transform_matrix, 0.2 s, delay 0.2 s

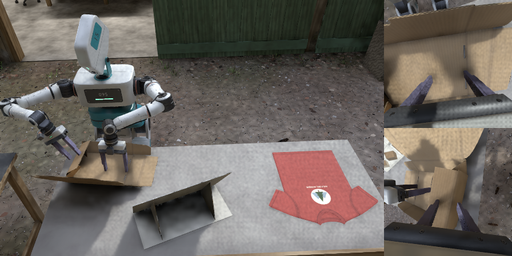R 453 -129 889, 15 49 -86, -4 -87 -50, 56. L 496 85 817, 18 -2 -98, 11 99 0, 100. Base. Camera 1574 483 2045, -75 1 -66, 3 100 -2
right matrix: 0.988 -0.044 0.150 0.453 -0.113 -0.867 0.486 -0.129 0.109 -0.497 -0.861 0.889; gripper: 0.056
left matrix: -0.978 0.109 0.176 0.496 0.108 0.994 -0.019 0.085 -0.178 0.000 -0.984 0.817; gripper: 0.100
base: 0.000 0.000 0.000

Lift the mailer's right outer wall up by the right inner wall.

right matrix: 0.989 -0.053 0.138 0.454 -0.109 -0.889 0.445 -0.130 0.100 -0.455 -0.885 0.877
left matrix: -0.979 0.110 0.173 0.496 0.108 0.994 -0.019 0.085 -0.174 0.000 -0.985 0.810
